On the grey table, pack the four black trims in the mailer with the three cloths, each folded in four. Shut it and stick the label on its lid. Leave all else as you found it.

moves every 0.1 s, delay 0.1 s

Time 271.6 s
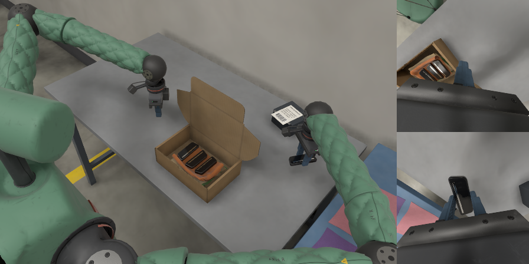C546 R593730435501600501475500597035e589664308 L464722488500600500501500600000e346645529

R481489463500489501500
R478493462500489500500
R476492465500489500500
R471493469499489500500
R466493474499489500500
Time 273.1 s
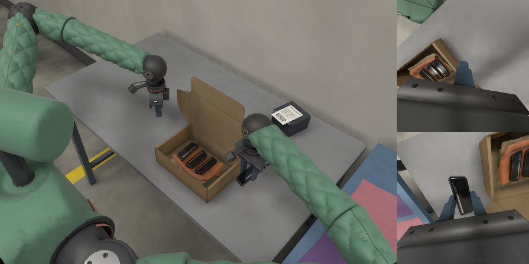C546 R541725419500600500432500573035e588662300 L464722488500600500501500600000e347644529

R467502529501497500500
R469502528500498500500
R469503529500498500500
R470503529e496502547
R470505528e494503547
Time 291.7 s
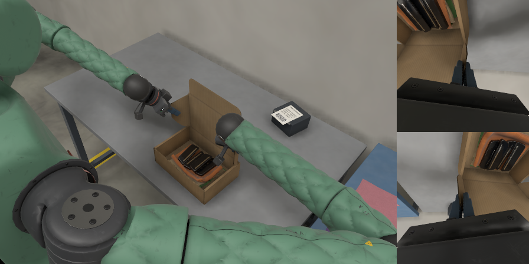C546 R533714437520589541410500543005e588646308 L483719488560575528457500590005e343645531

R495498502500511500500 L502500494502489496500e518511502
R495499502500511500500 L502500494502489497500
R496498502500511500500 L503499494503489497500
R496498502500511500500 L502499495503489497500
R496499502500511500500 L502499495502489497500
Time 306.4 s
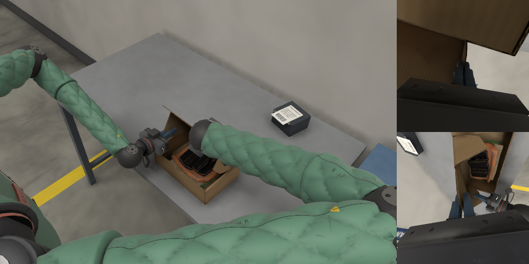C546 R508696434503574568440556442006e565600300 L479729476566515574425505566003e350672505

hold
hold
hold
L500499499500500499514
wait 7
R499499499503500498500 L494498493500500501500
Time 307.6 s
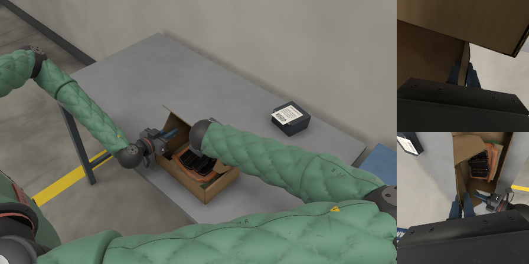C546 R508696434503574568440556442006e565600300 L479729476566515574425506566017e350672505

R498500498505500495500e503516500 L487498486
R497501497508501492500 L482497481
R496501497510501490500 L480497479e497504499
R497502497510500490500 L482497482500502503500e496497501
R498502498509500491497 L488495489500505505505
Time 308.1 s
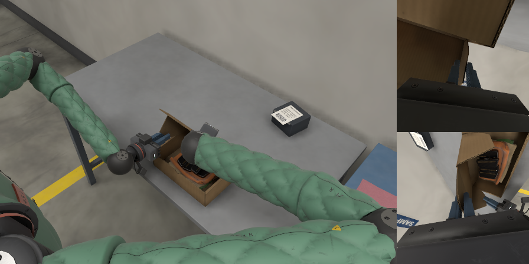C546 R507697433513562577449571452007e567612297 L471728467566517573426504567017e346673504

R499502499508500492500 L489495495499508508500
R499502499507500494505 L486495500499510511509
R498500499507500494500e501517500 L484492504498511511500
R497501499507500494500 L483492506498511511504e471466507
R498501499506500494497 L483491508498511511500
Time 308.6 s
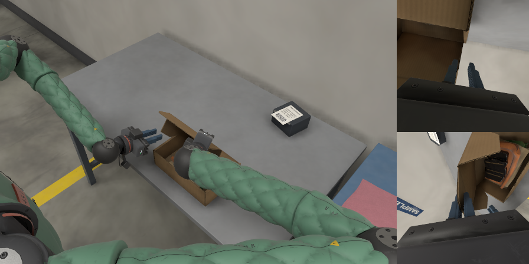C546 R506698433521550584459583461007e567622296 L463725468574532559440493579030e332659508

R499501499506500494500 L483490509498511511503
R499501499507501494500 L483490509498511511500
R499501499507500494505 L484489509498511511504
R499500498507500494500 L486489508499511511500e476467499
R500501498507500494500 L488489507499511511504
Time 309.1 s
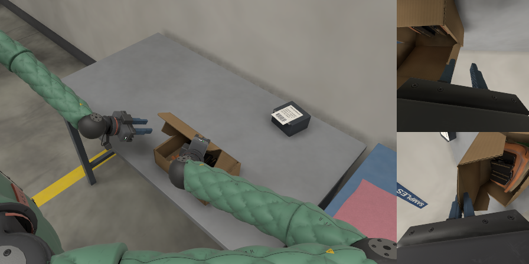C546 R506699433525540588468589469007e568629295 L455720473576548543458486590037e316645508

R500501498506500494500 L492489505498511511500
R500501498506500494500e499512504 L496489503498511512503
R500501499506500494500 L499487501498510512500e499476501
R500501499506500495500 L500487499498510512504e501481502
R500500499506500495500 L501486499498511511500e504481500
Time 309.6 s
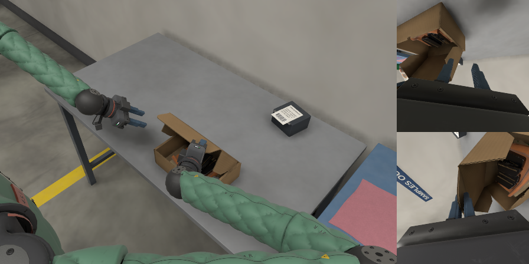C546 R505701432529527592478595479007e567637296 L452714475570567525483482597048e306627506

R500500499506500495500 L502484500498511511503e506481501
R500501498506500495500 L502484501499511512500e509482502
R501500499506501494500 L503483501499511511504e511479503
R500500499505500494500 L504483501498511511500e517476503
R500501498505500495500 L504483502498511512504e520478503
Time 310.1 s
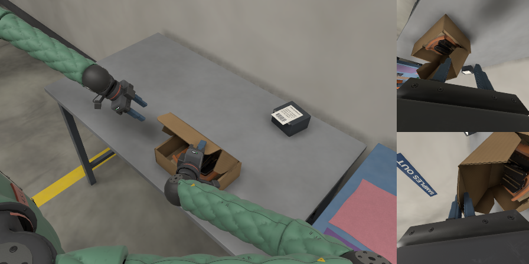C546 R505702432531516594487598488007e567642296 L453706477558581509507484599055e309616507

R501500498506500495500 L504482502498511512500e520479503
R500500499506500494500 L504483502498511512503e522483503
R500501499506500494500 L505484501498511511500e522485504
R500501499506500495500 L505484502498511511504
R500501499505500495500 L505484502499511512500
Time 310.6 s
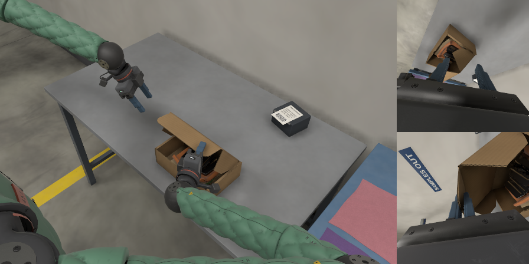C546 R505703432531504595497600497007e566647297 L456697479540592495531492595066e317606508

R500501498505500495500 L505486502499511512503
R500500498506501495500 L506488502498510511500
R500501499506501494500 L506489502498510511505
R500502499506500493500 L507490501499511511500
R501502499507500493500 L511492499499511511505
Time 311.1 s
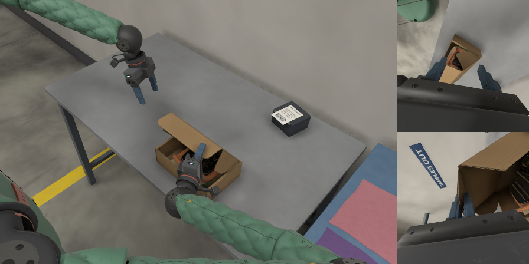C546 R506704432532492595507600506007e565653298 L459691481517597486550504586074e331599509

R501502499508500492500e498511509 L517493493498511511500e549490502
R501503500509500491500 L524493488498511512506e560489499
R502503500509500491500 L530494484499511512500e566492497
R502503500508500492500 L532495481499510511505e566496495
R501502500508500492500 L532495479499510510500e566498492
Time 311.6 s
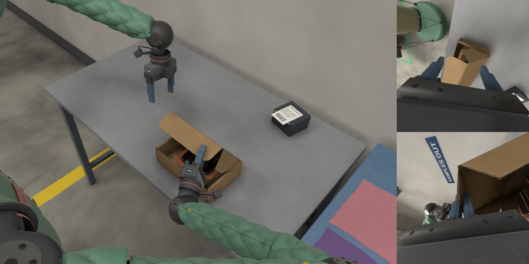C546 R506706433529473592522595521006e564658301 L473688475492598481564519574090e359593508

R501501500508500492500 L532497478499510510500e564502490
R500501500506500493500 L531503477499507507500e559506489
R500501500505500495500 L531507476e551509489
R499500500504500496500 L530512476500501500500e545513490
R499500500503500497500 L527517479500500500503e541516490
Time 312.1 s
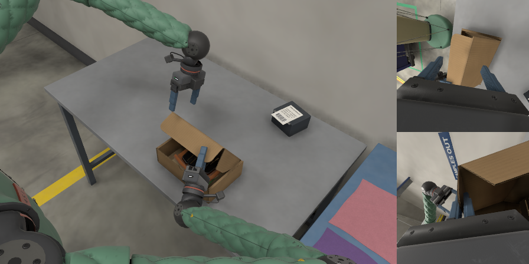C546 R507708433525461589532590531006e562662304 L491692462479596481569528566090e387594502

R499499500502500498500 L521515482e534514491
R499499500501501498500 L514511487
L506505493
R498498500501500499500
hold
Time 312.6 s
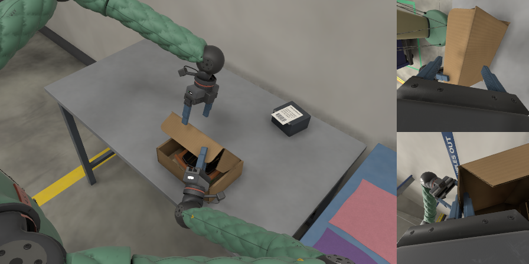C546 R507708433525459588534588532007e562662304 L499697456479596481569528566093e396597500

hold
L499499500
hold
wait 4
L497498501
R498498500 L496498501
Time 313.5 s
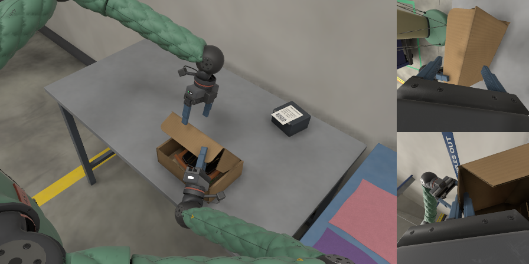C546 R507708433525459588534588532007e562662304 L499697456479596481569528567093e396598500

hold
hold
R498498500501500499497
hold
hold
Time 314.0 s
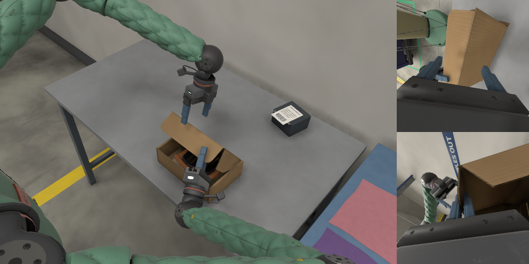C546 R507708433525459588534588532006e562662304 L498697457479596481569528567093e395597500

hold
hold
hold
hold
hold
R500499502 L500500501
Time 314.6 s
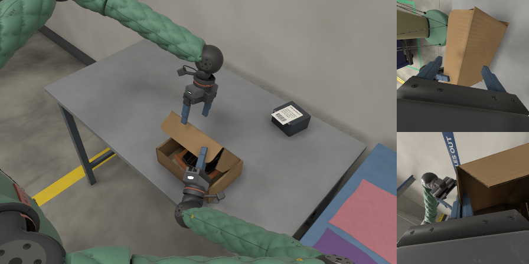C546 R507708433525458587534588533003e562662304 L498697457479596481569528567093e395597500

R501499503500499499500 L501501502500500499497
R502499504500498499500 L503503502
R503499505501498498500 L503505502500499500500
R504499505502499497500 L502506500
R503498504502499496500 L501507499499499500500
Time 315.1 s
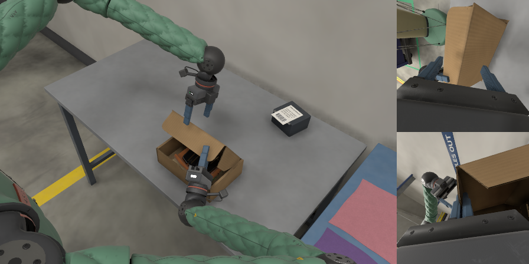C546 R510708436522457588534588534003e562662305 L500700458480596481569528567090e397600500

R502497503502500497500 L500507499
R501496503502500497500e499499509 L499507500
R500496502502500497500e499499509 L498506500
R500497501 L498504499
hold
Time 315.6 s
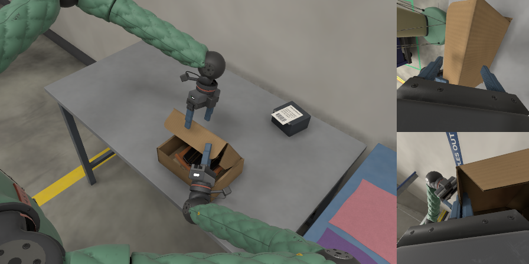C546 R511707437520454586537585537003e562661306 L501704458480596480568528567090e398602500

R499498500
hold
R498498500501500498500 L499499500
hold
hold
L498500500500499500500
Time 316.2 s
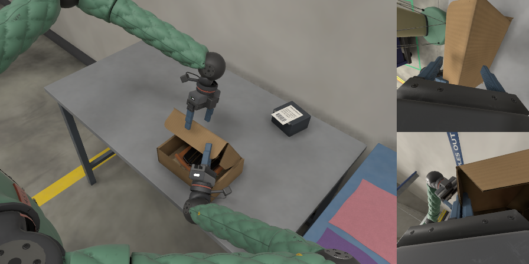C546 R511707437520453586537585537003e562661307 L501704457480596480568528567090e398603500

L497502499501499499500
L496504499501499499500
L497505499501499499497e507505498
L497506499501498499500
L497506498501498499495
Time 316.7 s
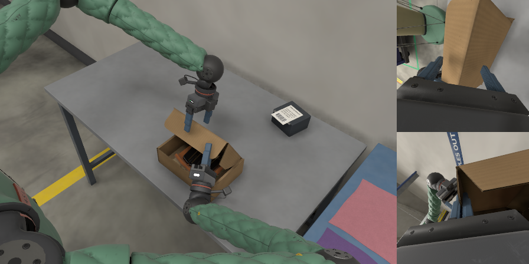C546 R511707437520453586537585537003e562661307 L500707457482596481567526569090e398603500

L496507498
L497507499
L497507499
L497506498500499499497
L497504499
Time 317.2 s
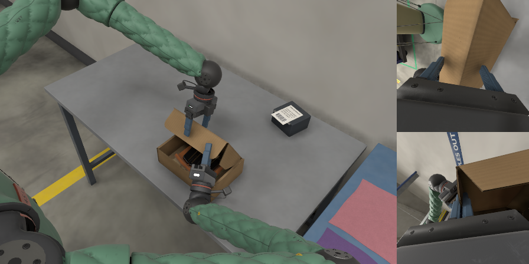C546 R511707437520453586537585537003e562661307 L499712456483597481566525571082e398605500

L497502499500500500500
R499498500500500499500 L498501499
hold
L498501500500500500497
L498501500500500500496
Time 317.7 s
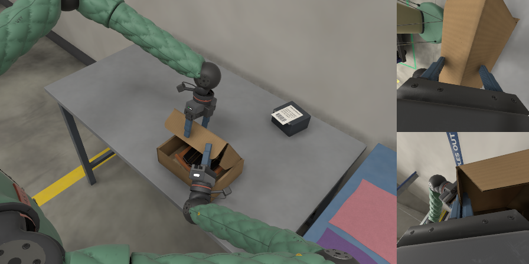C546 R511707437520453586537585537003e562661307 L499712456483597481566525571081e398605500

R498497500500500499512
hold
hold
L498500500500500500503
hold
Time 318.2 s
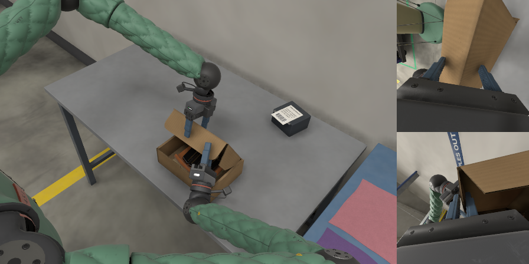C546 R511707437520453586538585538015e562661307 L499712456483597482566525570079e398606500

hold
hold
hold
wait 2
R497501497
R496503493
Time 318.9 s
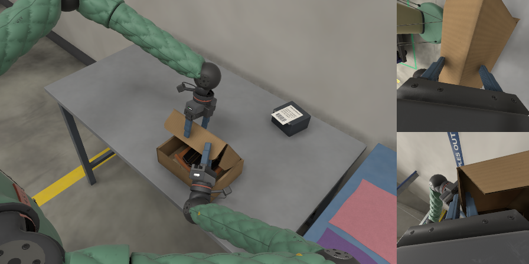C546 R511707437520453586538585537015e562661307 L499712456483597481566526570082e398606500

R495505490
R495506487
R495507486e499505497
R495507485e499504498
R496506485e499504496
